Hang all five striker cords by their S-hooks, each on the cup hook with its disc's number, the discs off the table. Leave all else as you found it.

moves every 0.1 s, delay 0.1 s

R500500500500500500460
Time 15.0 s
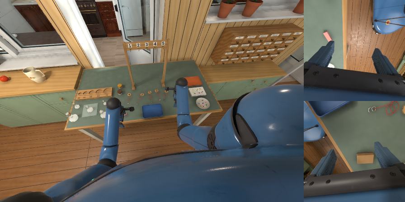C557 R548691372499600502509498600094e547647293 L446685327500600500501500400094e444650251

R496497502501502501460 L497501498500499500500
R489492505504505502460 L491504494499497500500
R474487510508512505460 L481509487497495500500
R458482516511519509463 L471515479495491500500
R448483520513522513500 L464519470494488499500
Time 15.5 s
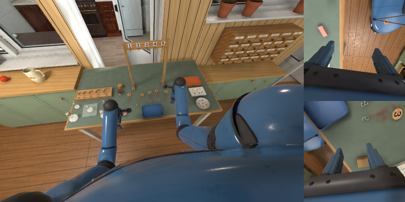C557 R540687376494599511523491597054e545648292 L440688323500600497508497400094e443650249

R445488521513523515500 L461521463493486499500
R445494522512524516500 L464521461493486499500
R446499522511525518500 L471518464494488499500
R451503520510525521500 L480513472495491500500
R457505518509525523500 L488508481497494500500
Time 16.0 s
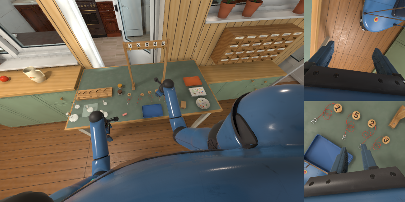C557 R508683389475587542571487569034e540649288 L421699303505599485532484407094e441652236

R468505514507521520500 L494504490498497500500
R480504508505514514500 L498501497
R490502504503508508500
hold
hold
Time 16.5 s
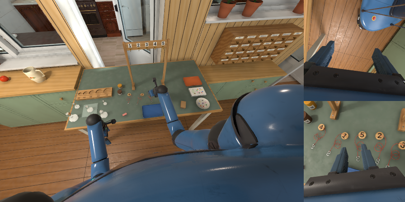C557 R497684394468577555587500550034e539650285 L419701301506598484535482408094e441652235

hold
R500500500 L500500500
R500505500e500505501 L500504500e500505499
R500512500e500512501 L500512500e500513499
R500519500e500519500 L500519500e500519499
R500524500e500521500 L500524500e500521499
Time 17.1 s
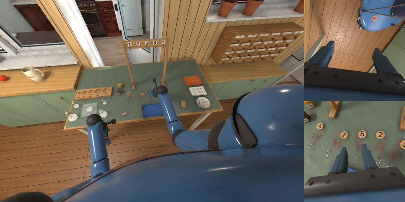C557 R497685394468577555587500550034e539648285 L419701301506598484535483408094e441651235

R500525500e500521500 L500525500e500521499
R500523500e500520500 L500523500e500520499
R500520500e500520500 L500520499e500520499
R500519499e500520500 L500519499e500520499
R500519499e500520500 L500519500e500520499
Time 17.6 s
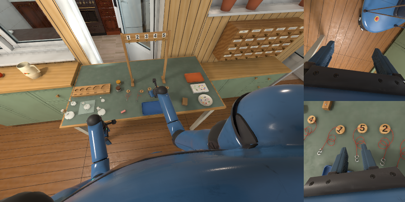C557 R497686394468577555587500550034e539648285 L419702301506598484535483408094e441651235

R500519500e500520501 L501519500e500520500
R500516500e500520501 L501516500e500520500
R500510500e500517501 L500510500e500517500
hold
hold
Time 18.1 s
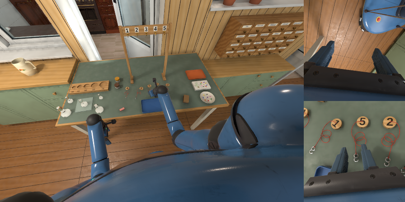C557 R497684393468577555587500550034e539650285 L419700301506598484535483408094e441652235

hold
hold
hold
R500508500
R500514500
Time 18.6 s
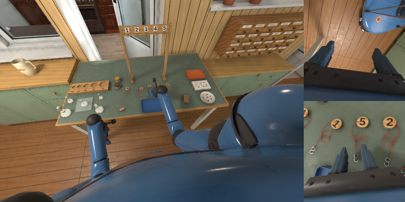C557 R497686394468577555587500550034e539650285 L419701301506598483535483408094e441652235

R500513500
R500510500
R500506500
hold
hold
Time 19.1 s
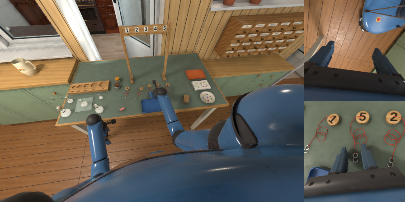C557 R497690394468577555587500550034e539650285 L419700301506598484535483408094e441652235

R500501500499500500500
R500502500499500500476
hold
hold
hold
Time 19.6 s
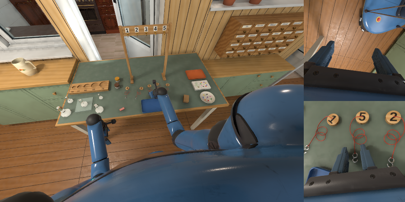C557 R497690394468577555587500550024e539650285 L419700301506598484535483408094e441652235

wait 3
R500502500500500500497
R500502500500500500497
R499502500500500500497
R499502500499500500497
R500502500499500500497
R500502500500500500497
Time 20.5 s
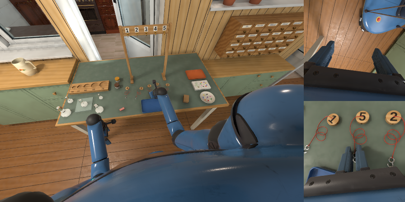C557 R497690394468577555587500550013e539650285 L419700301506598484535483408094e441652235

R500502500500500500506
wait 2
R500496502
R499487503500499499500
R498472507503494496500 L500500500
R497459510506488491500
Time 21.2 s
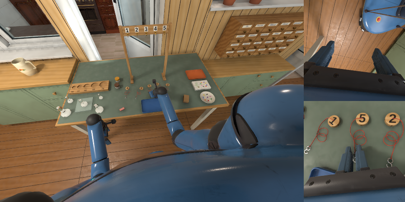C557 R497686394469577555586498551013e538649286 L419701301506598483535482408094e441652235

R496450512510479483500
R495445514513472475500
R496443516514469473500
R497444517514469473500
R498445518513470473500
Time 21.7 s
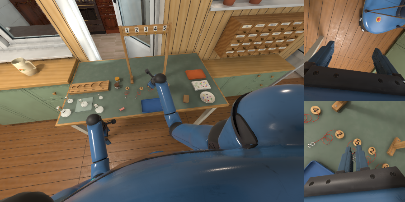C557 R495661401472577558552461576013e535645297 L419701301506598483535483408094e441652235

R500444519512471473500
R502444519511471473500
R504445519511472473500
R507445518511472474500
R510445517510473474500
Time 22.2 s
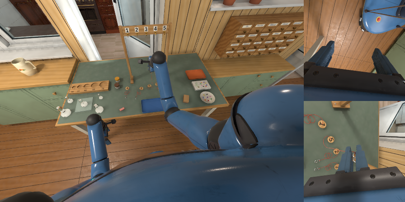C557 R496627413479576562472435570013e528631319 L419701301506598483535483408094e441652235

R514448516509474474500
R517452515509474474500
R520457513508474474500
R523464511508475474500
R528471512508476474500
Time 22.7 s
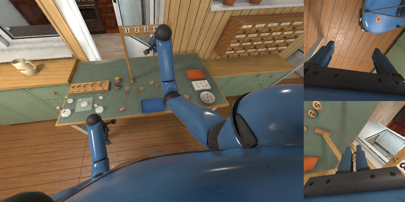C557 R504602420484575564420452536013e527618331 L419701301506598483535483408094e441652235

R531478513507477475500
R532485515505479477500
R532491517504482480500
R525496515503488486500
R517499511502493492500
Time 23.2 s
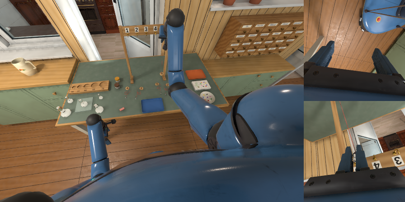C557 R522591429490573567401494492013e535609339 L419701301506598483535483408094e441652235

R509500505
R502499501501499499500
hold
hold
hold
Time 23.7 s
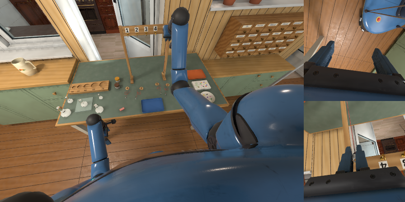C557 R525591431491573568401500487013e537609339 L419701301506598483535483408094e441652235

hold
hold
hold
hold
hold
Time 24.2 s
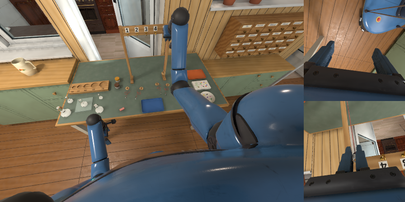C557 R525591431491573568401499487013e537609339 L419701301506598483535483408094e441652235

hold
hold
hold
hold
R499501505
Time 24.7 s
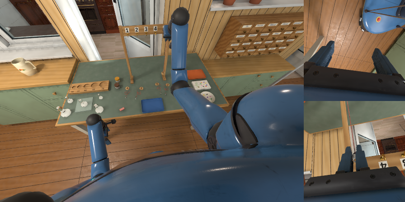C557 R525591431491573568401499487013e537609339 L419701301506598483535483408094e441652235

R498502510
R498502511
R497501509
R496500505501500499500
R495499501
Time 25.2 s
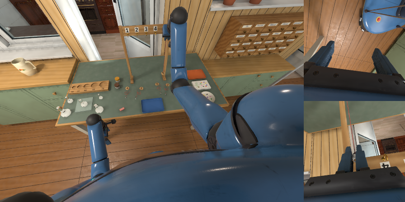C557 R524592435491573568401499487013e536607340 L419701301506598483535483408094e441652235

R495499499
R497500499
R498501500
R498501500
R498502500
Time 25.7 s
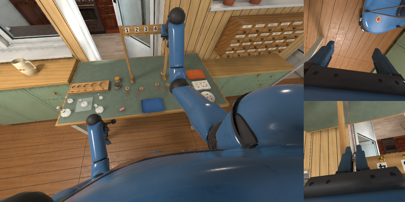C557 R522592436491572569401500487013e535607340 L419701301506598483535483408094e441652235

R498502500
R499502500
R500501499500500500521
R500501499
R500500500
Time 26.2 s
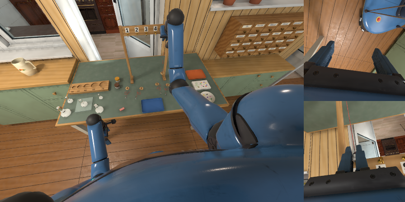C557 R521593436491572569401500487013e535608340 L419701301506598483535483408094e441652235

hold
hold
hold
hold
hold
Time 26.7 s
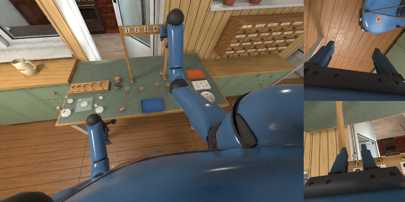C557 R521594436491572569401500487034e535608340 L419701301506598483535483408094e441652235

hold
hold
hold
hold
hold
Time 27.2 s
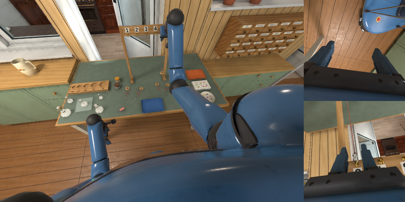C557 R521594436491572569401500487034e535608340 L419701301506598483535483408094e441652235

hold
hold
hold
hold
hold
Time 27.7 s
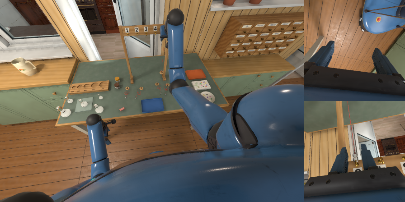C557 R521594436491572569401500487034e535608340 L419701301506598483535483408094e441652235

hold
hold
hold
hold
hold
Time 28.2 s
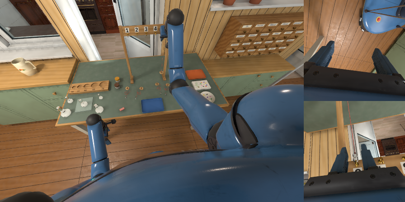C557 R521594436491572569401500487034e535608340 L419701301506598483535483408094e441652235

hold
R501502492
R503507484500499499500
R505517473500495496500
R508528464500491491500
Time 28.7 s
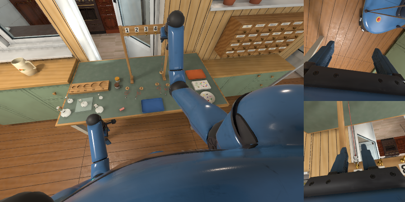C557 R522595432491572569401501486034e535611338 L419701301506598483535482408094e441652235

R510536464501482482500
R511540469502474473500
R511543473502470470500
R510544476502469470500
R509544479501469470500
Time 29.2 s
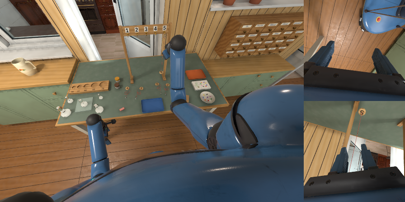C557 R527615415493574567420537452034e538630322 L419701301506598483535483408094e441652235

R508545481501469469500
R507546484501469469500
R506546485501469469500
R505546486500468470500
R503546488500467470500
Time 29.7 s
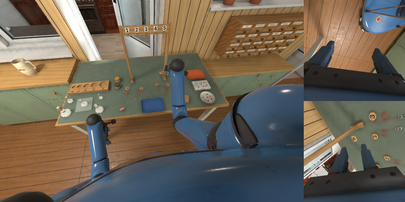C557 R531642404498575566500566425034e541645299 L419701301506598483535483408094e441652235

R502547489500467469500
R501547490500467469500
R500548491499466469500
R499548492499465468500
R498544493498464468500
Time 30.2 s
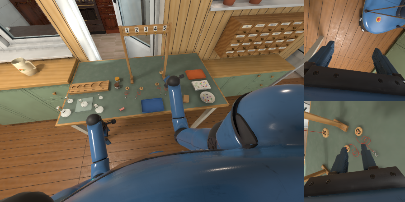C557 R532666399501577564570545445034e542649287 L419701301506598484535483408094e441652235

R498538494498466469500
R497527497499474477500
R498516498499484486500
R499507499499492494500
R500502499
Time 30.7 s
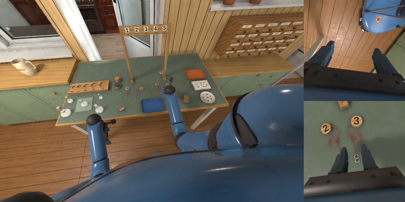C557 R531685396504578563600500493034e542651282 L419701301506598483535483408094e441652235

hold
hold
R500506500500500500500
R499512500500499500500
R499512500
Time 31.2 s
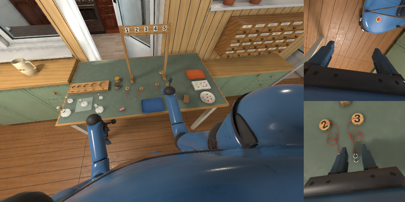C557 R531687396503578562600500495034e542651282 L419701301506598483535483408094e441652235

R500509500
R500505500
R500502500
R500501500501499500477
hold
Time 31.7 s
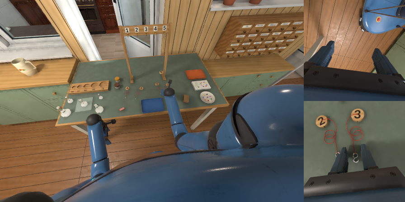C557 R531690397503578563600500495034e543651281 L419701301506598484535483408094e441652235

hold
hold
hold
hold
R499501500499500500496
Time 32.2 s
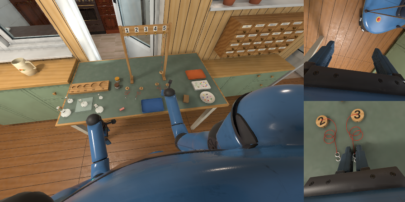C557 R531690397503577563600500496013e543651281 L419701301506598484535483408094e441652235

hold
hold
hold
R501495502
R502486504500502501500
R504472507501507505500
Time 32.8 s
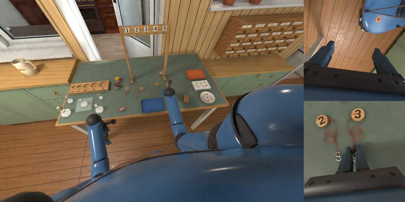C557 R531690397503578562600500496013e543651281 L419701301506598484535483408094e441652235

R506460510501512511500
R508450513501521519500
R509444515501530526500
R510442516501533528500
R509442517501532528500
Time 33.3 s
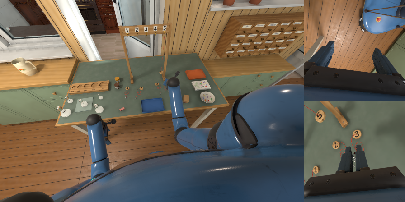C557 R535663403501577564585533459013e543647294 L419701301506598484535483408094e441652235

R507443518501531528500
R504444518501530528500
R502444518500530527500
R499444517500529526500
R494444516500527526500
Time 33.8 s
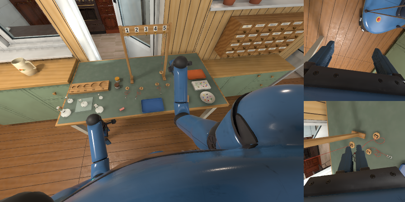C557 R538635412498576565530563428013e543639310 L419701301506598483535483408094e441652235

R490445514500527526500
R484447512499526525500
R479450510499526525500
R473457507500525524500
R468464505500524524500
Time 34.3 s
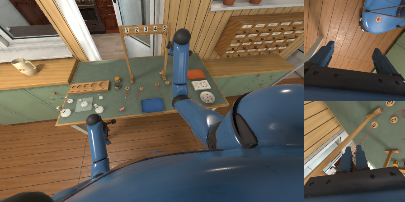C557 R529603420495574567454558432013e537620331 L419701301506598483535483408094e441652235

R464471505499524524500
R461477506499524524500
R459486506499523524500
R460492507499523524500
R464496508499520522500
